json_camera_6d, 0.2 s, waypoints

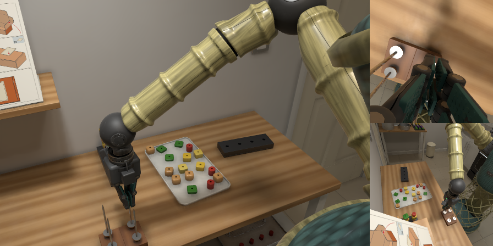R -162 210 907, -1 83 55, 86 -27 42, 4. Base. Camera 814, 1 -83 -55
{"arm": {"position": [-0.162, 0.210, 0.907], "rotation": [-0.503, -0.482, 0.718, 0.864, -0.273, 0.422], "gripper": 0.004}, "base": [0.000, 0.000, 0.000]}

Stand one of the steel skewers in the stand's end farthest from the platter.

{"arm": {"position": [-0.162, 0.209, 0.907], "rotation": [-0.503, -0.482, 0.718, 0.864, -0.273, 0.422], "gripper": 0.000}, "base": [0.000, 0.000, 0.000]}
